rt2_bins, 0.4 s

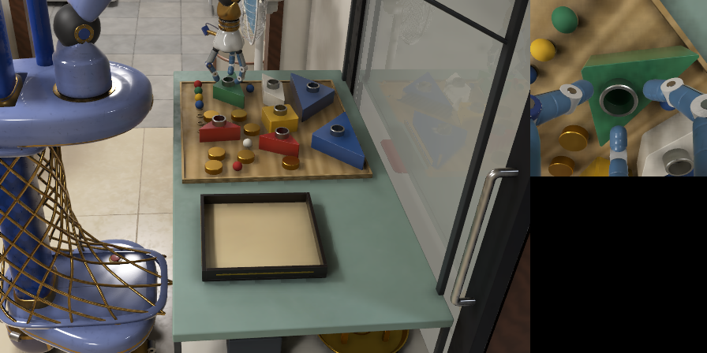R 446 177 918, 0 0 -100, 97 25 0, 52, tips 0 -34 146, 30 17 147, -30 17 147. Base. Camera 315 -1566 1796, 12 81 -58, 99 -11 5

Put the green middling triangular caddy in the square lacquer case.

0 128 128 123 128 128 128 161 128 128 128 128 128 128 128 128 128 128 128 128
